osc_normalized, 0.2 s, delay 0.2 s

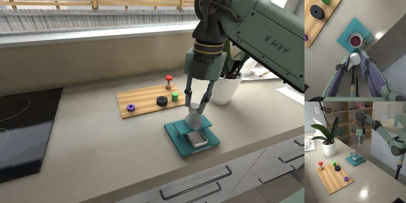R 599 -5 193, 1 0 -100, -23 -97 0, 30. Base. Head 16 37. Camera 239 24 454, 77 22 -61, 27 -96 0

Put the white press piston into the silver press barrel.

[0.139, -0.031, -0.035, 0.000, 0.000, 0.000, 1.00, 0.000, 0.000, 0.000, 0.000, 0.000]
